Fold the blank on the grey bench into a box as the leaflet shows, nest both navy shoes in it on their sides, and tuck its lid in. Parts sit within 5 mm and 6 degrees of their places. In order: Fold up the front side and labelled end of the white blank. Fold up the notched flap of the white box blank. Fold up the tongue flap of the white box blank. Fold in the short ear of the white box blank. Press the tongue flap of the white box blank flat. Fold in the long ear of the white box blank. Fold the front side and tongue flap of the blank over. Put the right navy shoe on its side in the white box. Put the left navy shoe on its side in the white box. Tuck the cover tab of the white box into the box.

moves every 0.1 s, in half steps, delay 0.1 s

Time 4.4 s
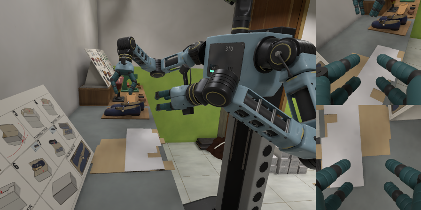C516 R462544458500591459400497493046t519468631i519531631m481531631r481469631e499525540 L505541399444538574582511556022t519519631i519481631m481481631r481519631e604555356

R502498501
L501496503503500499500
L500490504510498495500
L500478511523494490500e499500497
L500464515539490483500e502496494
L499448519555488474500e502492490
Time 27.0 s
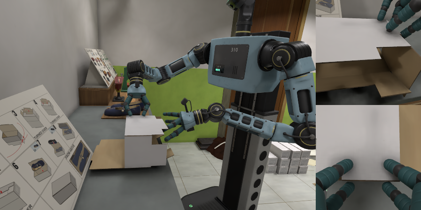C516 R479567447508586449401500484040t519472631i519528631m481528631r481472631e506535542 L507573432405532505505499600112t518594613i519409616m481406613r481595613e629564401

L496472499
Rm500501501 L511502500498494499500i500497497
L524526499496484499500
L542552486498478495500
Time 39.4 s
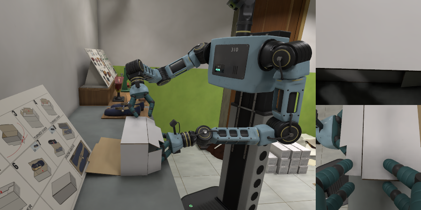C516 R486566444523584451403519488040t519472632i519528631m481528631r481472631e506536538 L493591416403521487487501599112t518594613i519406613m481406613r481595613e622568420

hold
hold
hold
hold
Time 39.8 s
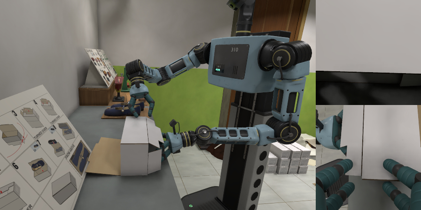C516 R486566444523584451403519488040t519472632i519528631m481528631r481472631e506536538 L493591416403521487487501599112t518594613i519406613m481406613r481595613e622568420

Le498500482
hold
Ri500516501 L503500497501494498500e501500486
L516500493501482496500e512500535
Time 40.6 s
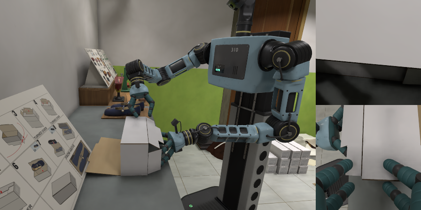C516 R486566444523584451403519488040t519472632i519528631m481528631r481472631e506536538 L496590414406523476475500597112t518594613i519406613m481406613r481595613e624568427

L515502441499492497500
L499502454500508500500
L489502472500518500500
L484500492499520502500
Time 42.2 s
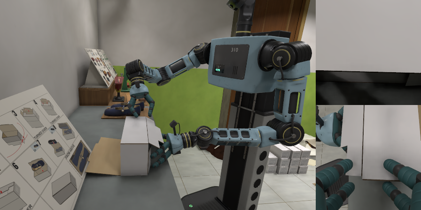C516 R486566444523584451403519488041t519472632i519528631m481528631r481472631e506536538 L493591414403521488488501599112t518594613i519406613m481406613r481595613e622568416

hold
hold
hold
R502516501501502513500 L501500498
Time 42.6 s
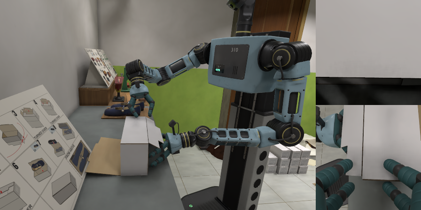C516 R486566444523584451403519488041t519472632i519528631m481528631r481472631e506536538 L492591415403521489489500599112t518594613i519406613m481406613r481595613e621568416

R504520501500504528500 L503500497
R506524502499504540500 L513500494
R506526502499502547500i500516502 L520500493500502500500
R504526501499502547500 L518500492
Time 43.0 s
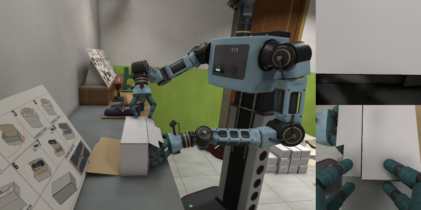C516 R486567444509586449401504489041t519472631i519529631m481528631r481472631e507537541 L493590415403521490489500599112t518594613i519406613m481406613r481595613e622568415

R504526500499500547500i500515502 L513502494
R500526500499502547500i500513502e512504524 L506502496
R500524500498500549500
R500522500498502549500i500505501 L504500500
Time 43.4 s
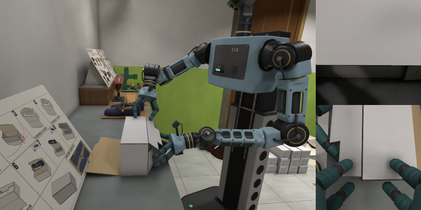C516 R486570444485584448403476490051t519472631i519539633m481528631r481472631e509538546 L495591414403521490490500600112t518594613i519406613m481406613r481595613e624568414

R502518501497500546500i500499500 L515498500501500498500e514496486
R503510499498500533500i500494500 L553492497501500492500e546486460
Ri500491500 L587486493501500486500e574474439
Ri500489499 L581484496e569474445
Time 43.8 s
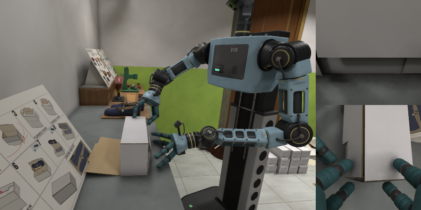C516 R485572444466577446411455490053t519472631i519541633m481528631r481472631e511539549 L499590413403523490490500600112t518594613i519406613m481406613r481595613e626567412

R504500500i500488499 L555490498e544482466
Ri500487498 Le516492487
Ri500487498 L506500500501500498500
Ri500486498
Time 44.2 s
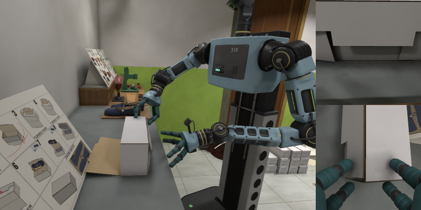C516 R486572444465576446412453491048t519472631i519536632m481528631r481472631e511540549 L508589413404528491490500600112t518594613i519406613m481406613r481595613e635564405

Ri500486498
Ri500485498
Ri500485497
Ri500484497
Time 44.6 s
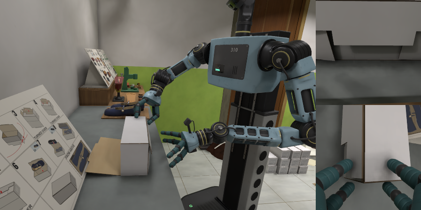C516 R486572444464576446412453491045t519472631i519533631m481528631r481472631e511540549 L508589413405528491490500600112t518594613i519406613m481406613r481595613e635563405

hold
Ri500485497
Ri500485497
Ri500485498
Ri500485498
Ri500485498
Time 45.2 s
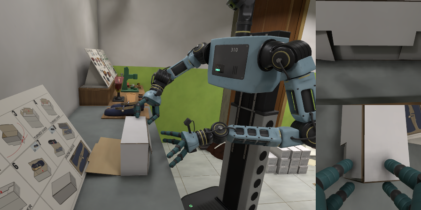C516 R486572444464576446413452491041t519472631i519529631m481528631r481472631e511540549 L508589413404528491490500600112t518594613i519406613m481406613r481595613e635563405

hold
hold
hold
hold
Ri500486498
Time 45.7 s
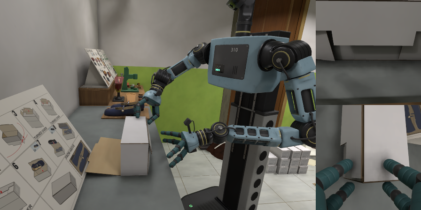C516 R486572444464576446413452491040t519472631i519528631m481528631r481472631e511540549 L508589413404528491490500600112t518594613i519406613m481406613r481595613e635563405

hold
hold
hold
hold
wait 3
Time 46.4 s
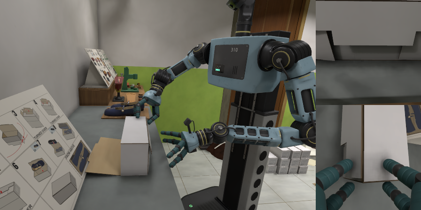C516 R486572444464576446413452491040t519472631i519528631m481528631r481472631e511540549 L508589413404528491490500600112t518594613i519406613m481406613r481595613e635563405

hold
hold
hold
hold
hold
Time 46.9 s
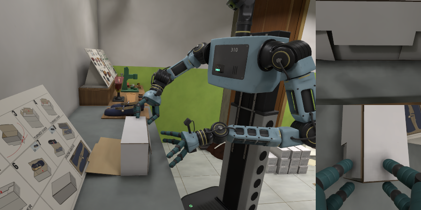C516 R486572444464576446413452491039t519472631i519527631m481528631r481472631e511540549 L508589413404528491490500600112t518594613i519406613m481406613r481595613e635563405

Ri500488498
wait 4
Ri500489498
L503496499500502500500t500495504i500505504m500505504r500494504
L515472489498512493500t500487509i500513509m500513509r500486509
L532444478497524486500t500487509i500513509m500513509
Ri500490498 L539424472493536480500t500488508i500512508m500512508r500487508
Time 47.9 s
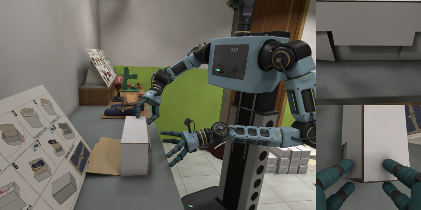C516 R486572444464576446412453491039t519472631i519527631m481528631r481472631e511540549 L508588413405529492492500600112t518589617i519410617m481410617r481589617e635563402

L536416473490540477500t500490507i500511507m500511507r500488508
L523426481483540478500t500491505i500509505m500509505r500489507
L509440488475538482500t500492505i500508505m500508505r500488507
L497450492470538484500t500492504i500507504m500507504r500495503
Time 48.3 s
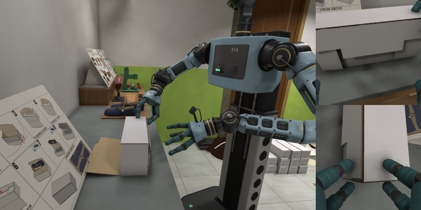C516 R486572444464576446412452491039t519472631i519527631m481528631r481472631e511540549 L513576409408538508511505599112t518575627i519424626m481424626r481574626e634547375

Ri500491498 L490452494467538487500t500494503m500506503r500496502
L485450494467538487500t500498501m500503502r500499501
L483450493466538489500t500494502i500509503m500509503r500491503
L479450494466538489500t500499501i500503502m500503502r500498502
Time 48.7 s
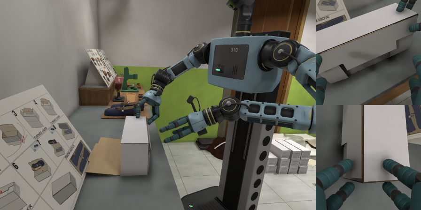C516 R486572444464576446412452491039t519472631i519527631m481528631r481472631e511540549 L512569408414548519532520593112t518567630i519431629m481431630r481568630e626533362

Ri500491498 L475454497468538489500t500493503i500511504m500510504r500490504
L471460497468536488500t500502500i500499500m500499500r500502500
L468464498469536486500t500502499
L466472499469534481500
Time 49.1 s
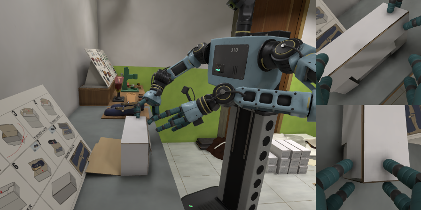C516 R486572444464576446412452491040t519472631i519527631m481529631r481472631e511540549 L509562408422557526550533580109t518563633i519438633m481438633r481562633e619525357

Ri500492499m500499499 L466478499470534477500r500502499e422480497
L465484501470532473500r500501499
L463488501471530469500
L461492500471530469500
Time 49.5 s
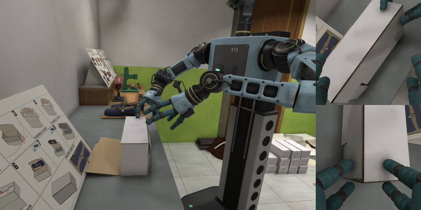C516 R486572444464576446413452491040t519472631i519528631m481528631r481472631e511540549 L503558407434570528568538563112t518566631i519434631m481435631r481566632e607522356

L459496501471528469500
L457498500471528469500
L455500499469528469500
Rm500501501 L454502501469528469500
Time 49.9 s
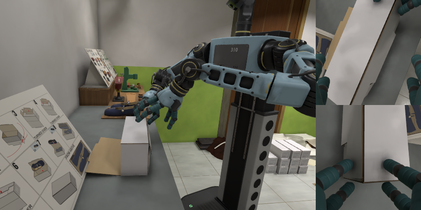C516 R486572444464576446413452491040t519472631i519528631m481527631r481472631e511540549 L497558407451584526583534545112t518566631i519434631m481434631r481566631e592520359

Ri500492500 L454502501471528471500
L458502503471528471500
L463502501471528471500
L463510501474526474500
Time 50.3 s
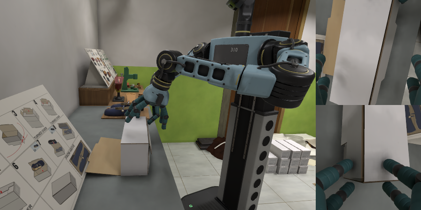C516 R486572444464576446413452491040t519472631i519528631m481528631r481472631e511540549 L490559407470594518593525526112t518566631i519434631m481434631r481566631e576517366

L463520501477520478500
Ri500492499 L468534500484514485500
L477546499
L486554499
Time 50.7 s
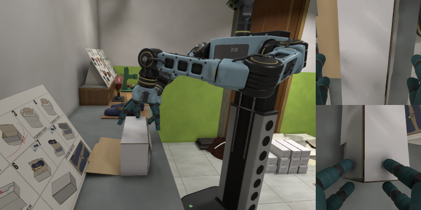C516 R486572444464576446413452491040t519472631i519528631m481529631r481472631e511540549 L485562407485598508598515511112t518566631i519434631m481434631r481566631e565514375

L492554499
L496540499
L498522499
hold
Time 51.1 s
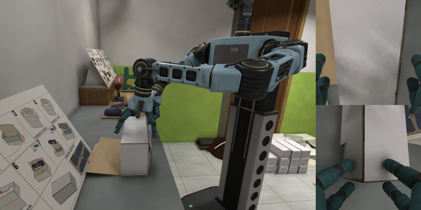C516 R486572444464576446413452491040t519472631i519528631m481529631r481472631e511540549 L483570407486599507599513510112t518566631i519434631m481434631r481566631e563516378

hold
hold
Lt500495500i500505500m500504500r500495500
Lt500488500i500512500m500512500r500488500
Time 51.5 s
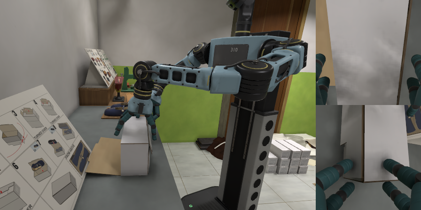C516 R486571444464576445413452491040t519472631i519528631m481529631r481472631e511540550 L483571406486599507599514510112t518566631i519434631m481435631r481566631e563517378

Lt500488500i500512500r500488500
Lt500489500i500511500m500511500r500489500
Ri500493498 Lt500489500i500511500m500510500r500489500
Lt500489500i500511500m500510500r500489500
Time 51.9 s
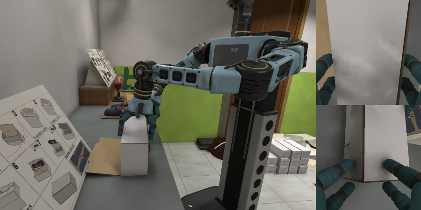C516 R486571444464576445413452491040t519472631i519528631m481529631r481472631e511540550 L483571406486599507599514510088t518552631i519447631m481447632r481553631e563517378

Lt501500500i500501500m500499500r500499500
Lt500497501i500506501m500505501r500495501
Ri500492499 Lt500495501i500509501m500508501r500492501
Rm500499499 Lm500509501
hold
Ri500492500 Lm500507501
Lt500494500
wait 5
L502498501
hold
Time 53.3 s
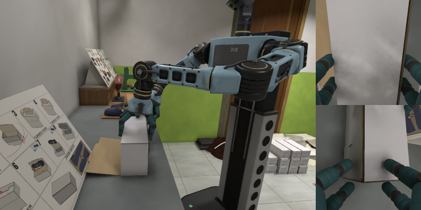C516 R486571444464576445413452491040t519472631i519528631m481527631r481472631e511540550 L483571406486599507599514510085t519550631i519449631m481449632r481551631e563517378

hold
R503484519
R505460541501502498500t500494500i500498500m500506501r500494500 L502498501499500502500
R500450575500512496500t500483500i500512501m500518501r500483500 L505494509499500513500
R490452606497522492500t500483499i500520500m500518500r500483500 L510490519497500525500e530502469
R482464626494530489500i500518500 L512488529497498535500
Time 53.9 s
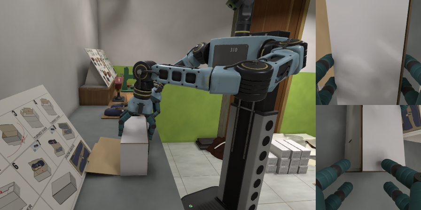C516 R486567449464576446412453492047t519465632i519528631m481533631r481466631e512537554 L482571407485599507598515510085t519550631i519449631m481449632r481551631e564517378

R479470636492534488500e540410621 L513490533495498539500
R475472639492536488500t500499500m500502500 L509492536496500542500
R475472639492536488500 L507494537496500542500
R475472639492536488500 L505500541496500542500
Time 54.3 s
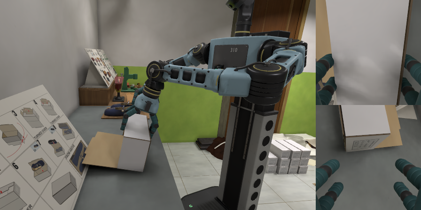C516 R483562469460576449409459509075t519454631i519545632m481546631r481454631e517525573 L483569411465594504593534510085t519550631i519449631m481449632r481551631e570518372

R475472639492538488500 L502502544496500542500
R475470639493538486500 L499506547496500542500
R476470637493538486500 L496508548496500542500
R476472632493536486500 L495514550496500542500
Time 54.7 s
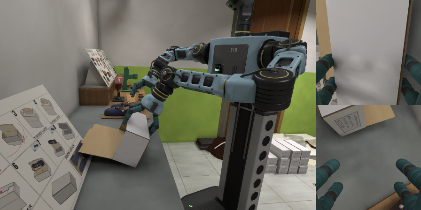C516 R478558491455577454411466530075t519454631i519545631m481546631r481454631e528498587 L483569418445584501583555509085t519550631i519449631m481449632r481551631e574522370

R477474624490538487500 L492516553496500542500
R481482596490540487500 L489522556496500542500
R488494564490544487500 L485526559496500542500e498550533
R491510535489546485500 L480530561496498542500e494554543
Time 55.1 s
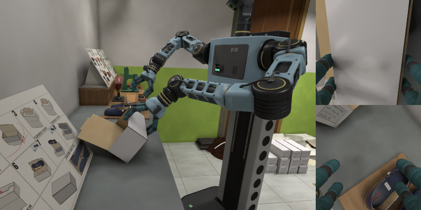C516 R474554511452578459417474549075t519454631i519545631m481546631r481454631e541476588 L481571426428569500569572508085t519550631i519449631m481449632r481550631e575528372

R492520516489546485500 L478534562495498541500e493556551
R491528505489546485500 L475536563495498541500e492560559
R494530500489546485500 L474538565494500543500e491560567
R495530496489546485500 L470542566494500543500
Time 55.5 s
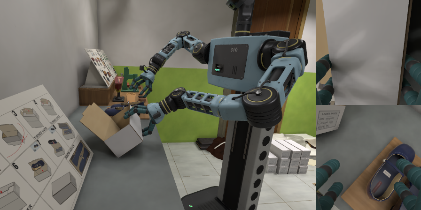C516 R473557516450580466430485569075t519454631i519545631m481546631r481454631e541478589 L477575435414552497551586507084t519549631i519449631m481449632r481549631e574537380

R496528494489546485500 L471540564495500539500
R498528493491546486500 L479530548495500528500
R498526493491544486500 L491518529498500516500t500497501i500506501m500505501r500495501
R500518494494532489500 L498506510t500499500i500502500m500501500r500498500
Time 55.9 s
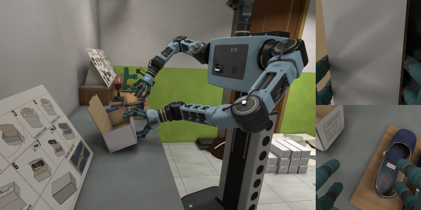C516 R471562515449582474448495586075t519454631i519545631m481546631r481454631e537486589 L472580445405532496532595504082t519548631i519450631m481450632r481549631e573545391

L504498501t500501500i500499500m500498500r500501500
L514494501t500504500i500497500m500496500r500503500
R503500499 L527492502t500505500i500495500m500495500r500505500
L547492506t500507500i500494500m500493500r500508500
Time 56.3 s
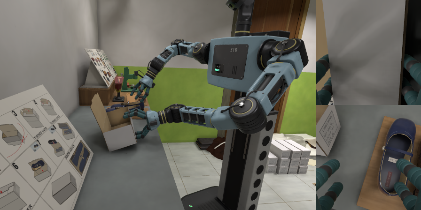C516 R471564515450584479461500592075t519454631i519545631m481546631r481454631e534491589 L472581447404529496529596504086t519550631i519448631m481448632r481551631e573547393

L564492508i500496500m500497500r500505500e523506479
L580488510e530508473
L586476510t500494500i500507500m500505500r500495500e533506472
L569442506t500489500i500512500m500511500r500489500e521494469
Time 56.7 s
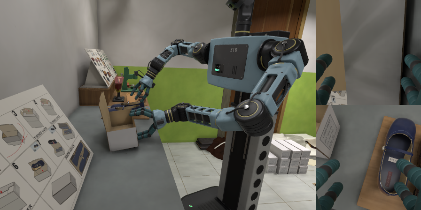C516 R471564515450584479461500592075t519454631i519545631m481546631r481454631e534491589 L480580448404529496529596504098t519557631i519443631m481443632r481557632e576548389

L544408498501498498500t500489500i500512500e506480468
L526398484505498493500t500489500i500512500m500510500r500490500e499470465
L519412473510496485500t500489500i500511500m500510500r500490500e499468463
L519436462516496476500t500496500i500505500m500510500r500490500e502468462
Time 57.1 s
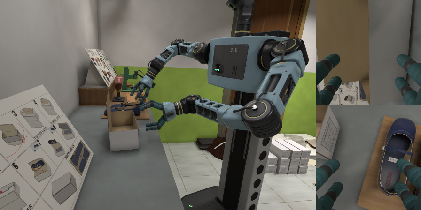C516 R471564515450584479461500592075t519454631i519545631m481546631r481454631e534491589 L489569448405531496531595505073t519544631i519456631m481453632r481547632e579546384

L521454459521494468500t500496500i500505500m500503500r500496500
L522462455525494463500t500497500m500504500r500496500
L524464449527494459500t500498500i500503500
L527464448527494459500t500495499i500509499m500509499r500491499
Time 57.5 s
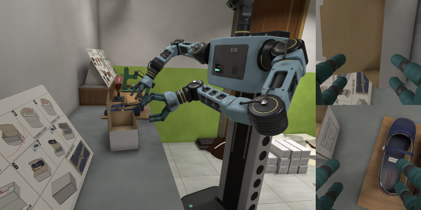C516 R471564515450584479461500592075t519454631i519545631m481546631r481454631e534491589 L492561442411545497544588515059t519537631i519463631m481461632r481539632e580541378

L528464446528494457500t500499499i500502499m500501499r500499499
L528464445528494457500i500499500m500500499r500500499
L528464445526492456500t500502500m500498500r500502500
L528464445528492457500e511458466
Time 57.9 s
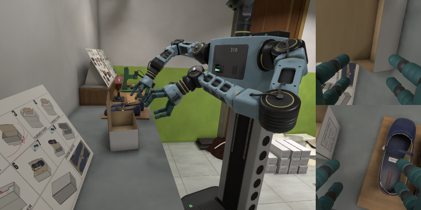C516 R471564515450584479461500592075t519454631i519545631m481546631r481454631e534491589 L496556434423564502562573529052t519535631i519466630m481465631r481535631e582536372

L528464445527494459500
L527464442527494459500
L527464442528494457500
L527464442528494457500
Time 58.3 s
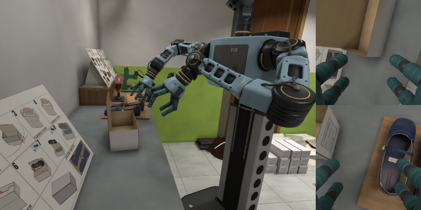C516 R471564515450584479461500592075t519454631i519545631m481546631r481454631e534491589 L501551425439579510575553540056t519536631i519464631m481464631r481536631e585529367

L526464446527494459500
L520472461520494471500
L513482477511496483500
L506492491
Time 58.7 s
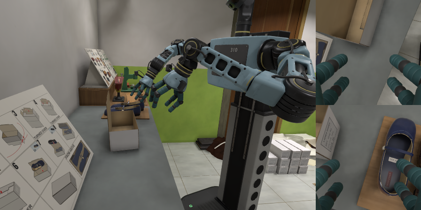C516 R471564515450584479461500592075t519454631i519545631m481546631r481454631e534491589 L505546417457588520582530548056t519536631i519464631m481464631r481536631e586525364

L503496497501500496500
hold
hold
hold
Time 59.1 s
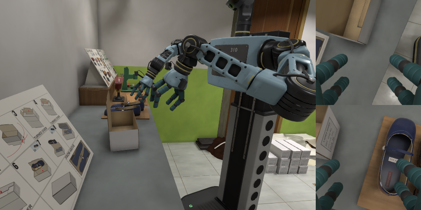C516 R471564515450584479461500592075t519454631i519545631m481546631r481454631e534491589 L505545416460589522583526549056t519536631i519464631m481464631r481536631e586525364

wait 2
B500497496
B501487483
R501500503 L501500503 B501472465
B501459448
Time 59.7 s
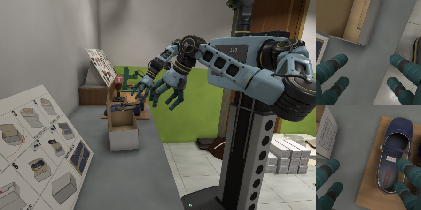C516 R471564518449584480462499593075t519454631i519545631m481546631r481454631e535491592 L504545419460589523584525548056t519536631i519464631m481464631r481536631e583525366

B501451437
B501448433
B501450436
B501458445
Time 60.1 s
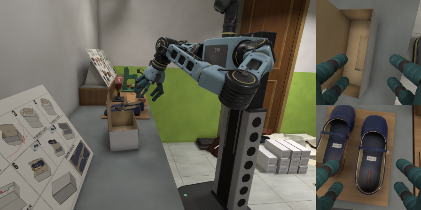C516 R470565559447584489479500598075t519454631i519545631m481546631r481454631e546490619 L486546456465589529591525533056t519536631i519464631m481464631r481536631e555525388

B501469460
B501483478
hold
hold
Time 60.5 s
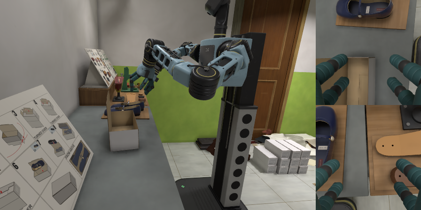C516 R475565587446584495491500600075t519454631i519545631m481546631r481454631e557491637 L478545483468589532594526522056t519536631i519464631m481464631r481536631e538525407

hold
hold
hold
hold
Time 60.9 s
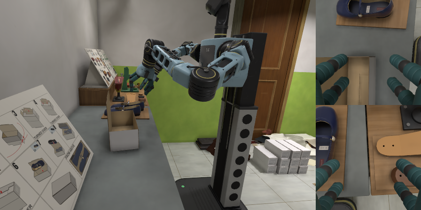C516 R475564585446584495491499600075t519454631i519545631m481546631r481454631e557491637 L478546481468589533594525522056t519536631i519464631m481464631r481536631e538525407

hold
hold
R495500453
R488504411
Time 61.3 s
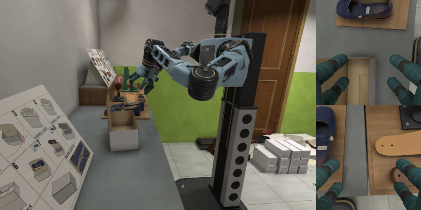C516 R475564586446584495491500600075t519454631i519545631m481546631r481454631e557491637 L477545482468589533594525522056t519536631i519464631m481464631r481536631e538525407

R480508376
R477508362
R477508356499500502500
R482506362
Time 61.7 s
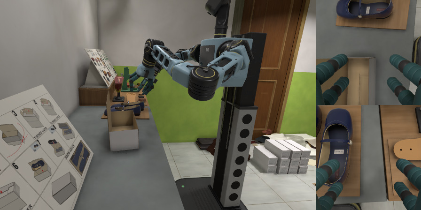C516 R472566571446584495491500600075t519454631i519545631m481546631r481454631e546508635 L477546482468589533594525522056t519536631i519464631m481464631r481536631e538525407

R489504397
R496500440
hold
hold
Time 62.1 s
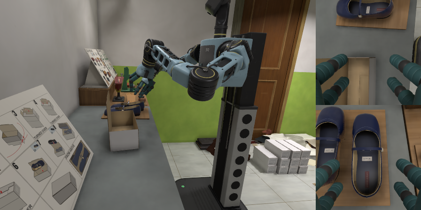C516 R469567553446584495491500600075t519454631i519545631m481546631r481454631e533526624 L477546482468589533594525522056t519536631i519464631m481464631r481536631e538525407

hold
hold
R502538501e504504501
R501572503
